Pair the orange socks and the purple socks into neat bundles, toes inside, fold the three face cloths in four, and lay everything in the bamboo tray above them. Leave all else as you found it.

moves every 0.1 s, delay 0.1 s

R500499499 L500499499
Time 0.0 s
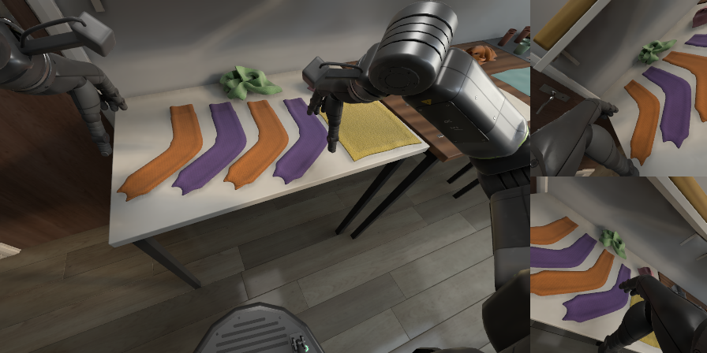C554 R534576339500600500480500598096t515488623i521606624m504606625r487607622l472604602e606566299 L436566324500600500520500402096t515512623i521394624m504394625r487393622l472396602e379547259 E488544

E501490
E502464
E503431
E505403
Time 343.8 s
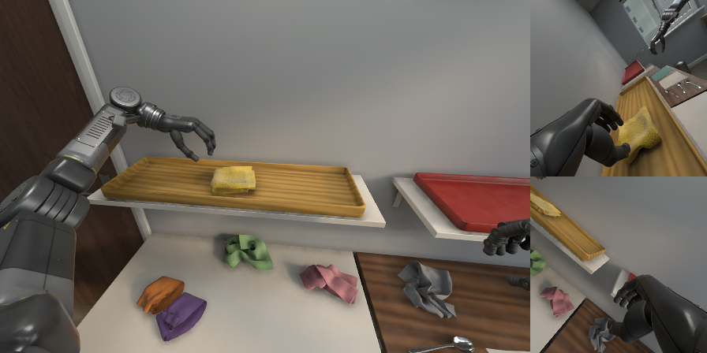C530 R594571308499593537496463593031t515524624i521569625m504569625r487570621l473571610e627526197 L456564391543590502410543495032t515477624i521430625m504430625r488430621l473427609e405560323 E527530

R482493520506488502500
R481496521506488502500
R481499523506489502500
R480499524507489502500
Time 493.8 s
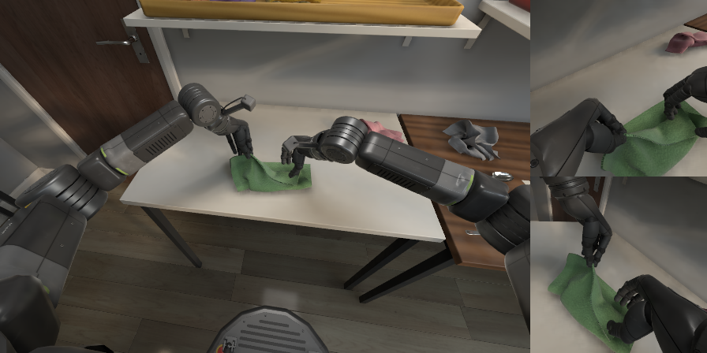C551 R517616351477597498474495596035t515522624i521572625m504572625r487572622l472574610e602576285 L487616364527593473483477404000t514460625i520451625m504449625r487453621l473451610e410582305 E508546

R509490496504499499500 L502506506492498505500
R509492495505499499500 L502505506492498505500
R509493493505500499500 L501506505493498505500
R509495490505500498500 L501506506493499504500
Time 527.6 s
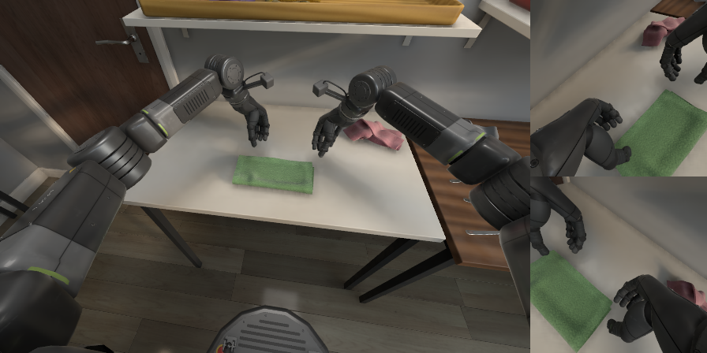C551 R540612362478592468492531595031t515524624i521569625m504569625r488570621l472572610e598568289 L495613374506591459453467418044t515482624i521424625m504424625r488423622l472421609e429572314 E508546

R515496480508500498500 L502500486507510498500
R515494480509500498500 L502500486507511498500
R516495479509500498500 L502501486507511498500
R515495478509500498500 L503500487507512498500
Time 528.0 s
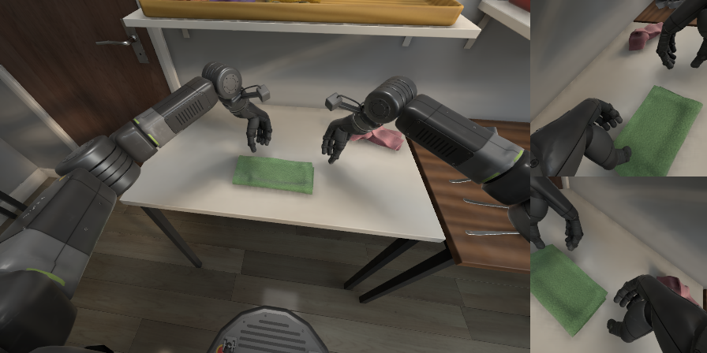C551 R547611355481596480493519598031t515524624i521569625m504569625r488570621l472572610e609569281 L495614369503595468441476423044t515482624i521424625m504424625r488423622l472421609e423575312 E508546

R515494479509500498500 L503500489507512498500
R514494480508501498500 L504501490507512497500
R514494481508501497500 L505502491506512497500
R514494481508501497500 L505502491505512498500
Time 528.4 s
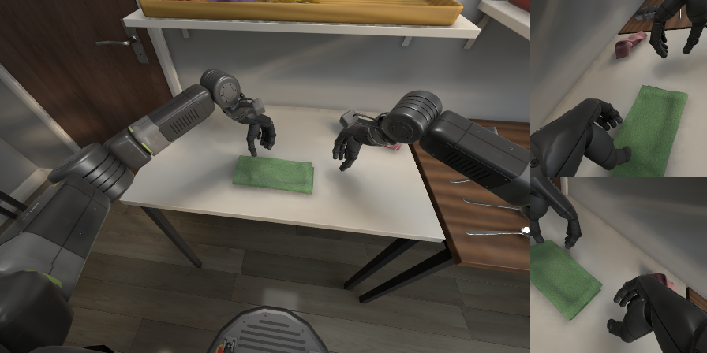C551 R552609348484598491494508600031t515524624i521569625m504569625r488570621l472572610e618570272 L497615366502597477428485432044t515482624i521424625m504424625r488423622l472421609e420578311 E508546

R515494481508502497500 L505501491505513498500
R515494481508502497500 L505501491506514498500
R514494481508502497500 L504502492506514498500
R513494481508502497500 L504503492505514498500
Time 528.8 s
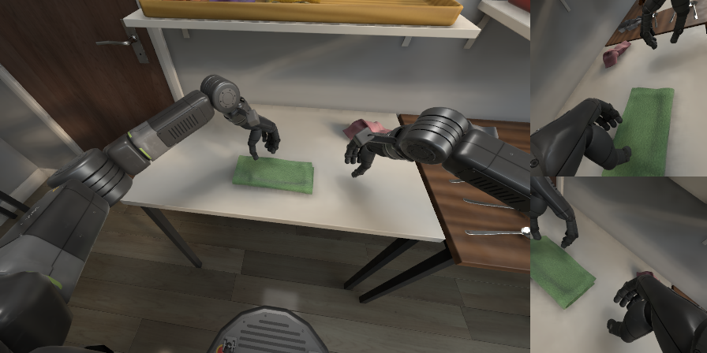C551 R559607341488599503497496600031t515524624i521569625m504569625r488570621l472572610e624569263 L499616363501599484416492446044t515482624i521424625m504424625r488423622l472421609e419580310 E508546

R513494482508503498500 L505502492505514498500
R513494483507503498500 L505502492505514497500
R512494483507503497500 L505502493504514497500
R511494484507503497500 L504503493504514498500
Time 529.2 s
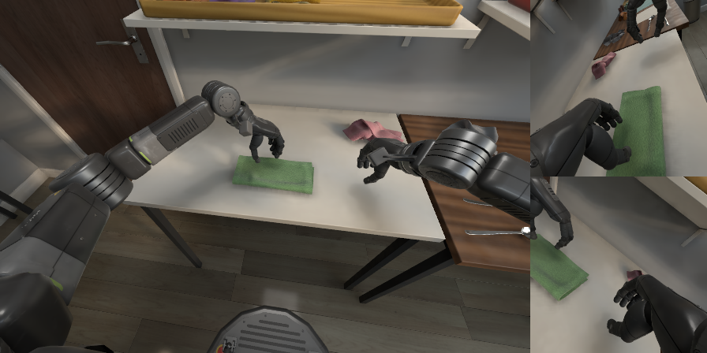C551 R564605335492599514500486599031t515524624i521569625m504569625r488570621l472572610e629568254 L501617361501599490407498462044t515482624i521424625m504424625r488423622l472421609e419582309 E508546

R511494485507504497500 L505503494504514498500
R511494486506504497500 L505503494504514499500
R510494486505504497500 L505503495503514499500
R510494487505504498500 L504503495503514499500
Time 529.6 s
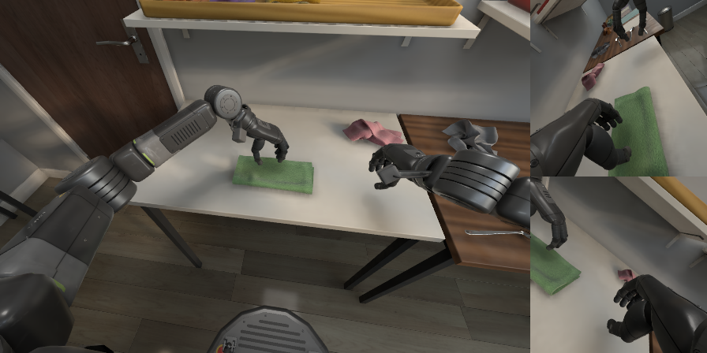C551 R569603330497597523505477597031t515524624i521569625m504569625r488570621l472572610e632567247 L503619359502600495402501481044t515482624i521424625m504424625r488423622l472421609e421583309 E508546

R509495488505504498500 L504503495502514498500
R508494489505504498500 L504502496502513498500
R506494490504504498500 L504502496502512499500
R505495491504504498500 L503502497502511499500e506498503
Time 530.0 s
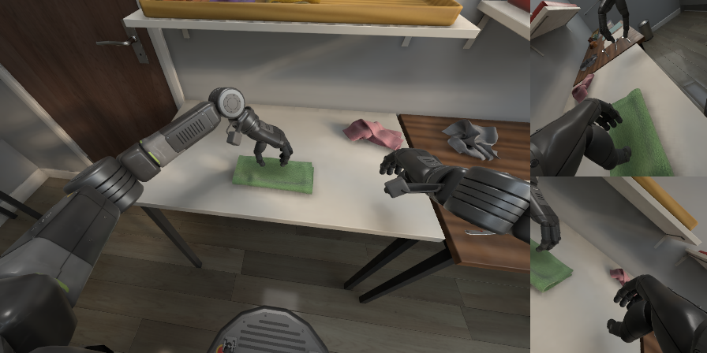C551 R572601326500596529509471595031t515524624i521569625m504569625r488570621l472572610e634566242 L505620358503600497400503499044t515482624i521424625m504424625r488423622l472421609e424584310 E508546

R505496492504503498500 L504502497502511499500
R505496492503503498500 L503502498501510499500
R504495493502503498500 L503501498501509500500
R502496496 L501500499501505500500
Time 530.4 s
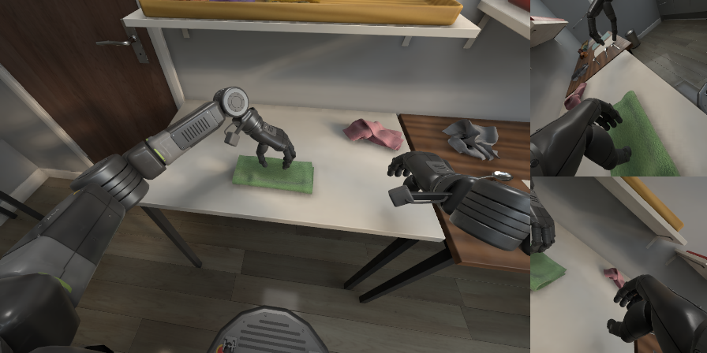C551 R575600323504594533513467593031t515524624i521569625m504569625r488570621l472572610e635566239 L507621357504600499401504513044t515482624i521424625m504424625r488423622l472421609e426583311 E508546

R500498498501501500500e501496499
hold
hold
hold
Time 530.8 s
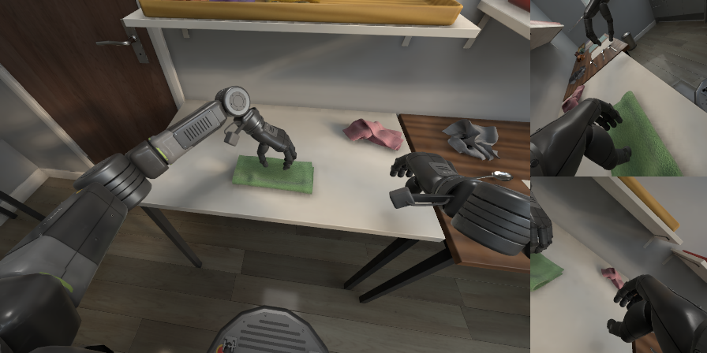C551 R575600323504594534514466593031t515524624i521569625m504569625r488570621l472572609e635565238 L507621357504600499401504514044t515482624i521424625m504424625r488423622l472421609e427583311 E508546

L499499499
hold
R498499500 L498499499
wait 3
L499501499
L499509499
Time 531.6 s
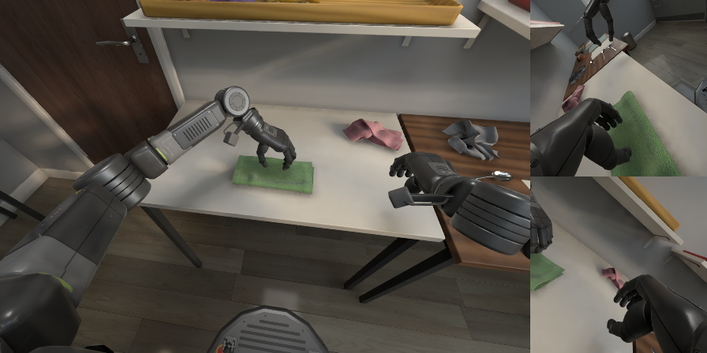C551 R575600323504594534514466593031t515524624i521569625m504569625r488570621l472572610e635565239 L507621357504600499401504514044t515482624i521424625m504424625r488423622l472421609e427584311 E508546

L499518500500501500500
L500522500
L500520500
L499514499
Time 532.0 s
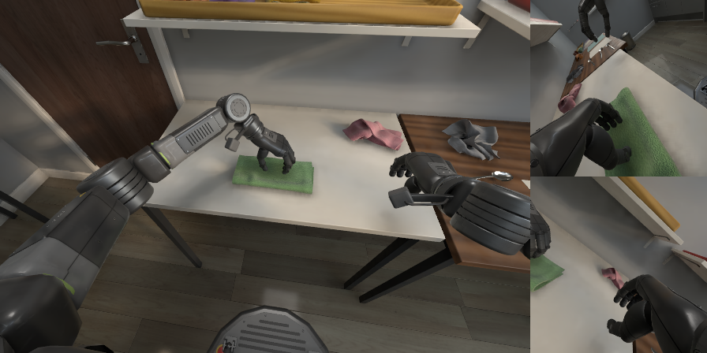C551 R575600323504594534514466593031t515524624i521569625m504569625r488570621l472572610e635565239 L507628357504600499401504515044t515482624i521424625m504424625r488423622l472421609e428587309 E508546

L499510499
L499509499
L499508499t500500501
L499506499i500500501
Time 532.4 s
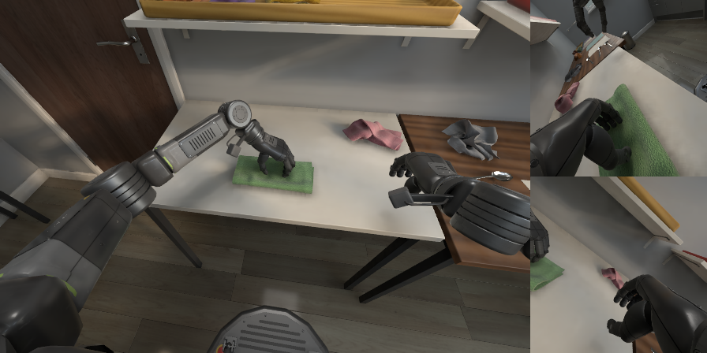C551 R575600324504594534514466593031t515524624i521569625m504569625r488570621l472572610e635565240 L507630358504600500401504515044t515483624i521424625m504424625r488423621l472421609e429588310 E508546

hold
L498505499
L498505499t499500500
Lm500499501
hold
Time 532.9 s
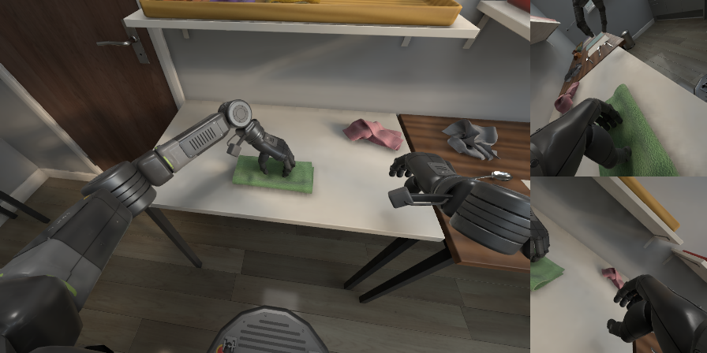C551 R575600324504594534514466593031t515524624i521569625m504569625r488570621l472572610e635565239 L507630357503600500401503515044t515482624i521424626m504424626r488423621l472421609e428587310 E508546

Li500499500
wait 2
L499504499t500495500i500506500m500505500r500505500l500505500
hold
Li500506500m500506500r500505500l500505500
L498504499t500495500i500507500m500505500r500505500l500505500
Li500507500m500505500r500505500l500505500
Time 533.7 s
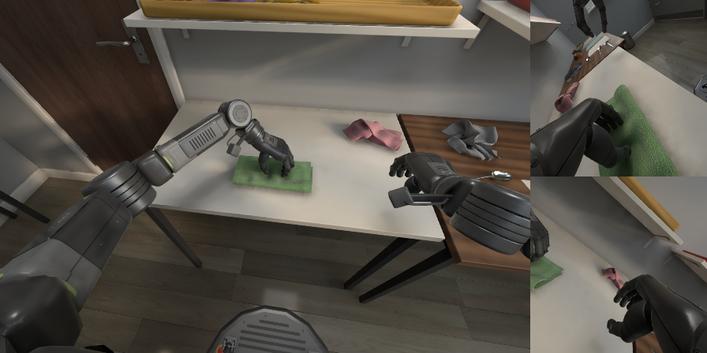C551 R575600323504594534514466593031t515524624i521569625m504569625r488570621l472572610e635565239 L507630357503600500401503515036t515480624i521429626m504429625r488429621l472427609e428587310 E508546

Lt500495500i500507500m500505500r500505500l500505500
Lt500495500i500508499m500505500r500505500l500505500
Lt500494500i500508499m500505500r500505500l500505500
L499503499t500494500i500507500m500505500r500505500l500505500
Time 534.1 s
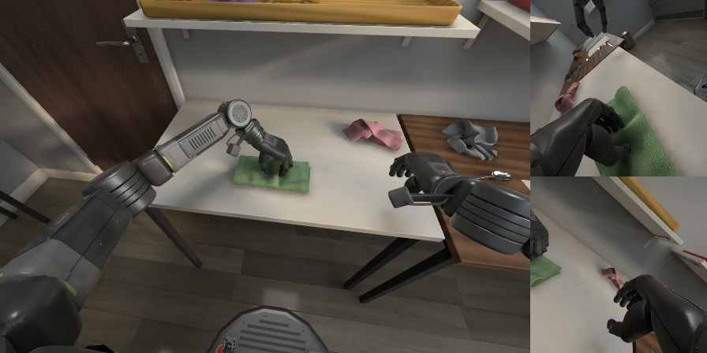C551 R575600323504594534514466593031t515524624i521569625m504569625r488570621l472572610e635565239 L507630357504600500401504515026t515477625i521437626m504436625r488435622l472433609e428587310 E508546

Lt500494500i500506500m500505500r500505500l500505500
L499504499t500493500i500506500m500505500r500505500l500505500
Lt500493499i500508499m500505500r500505500l500505500
Lt500492499i500508499m500505500r500505500l500505500
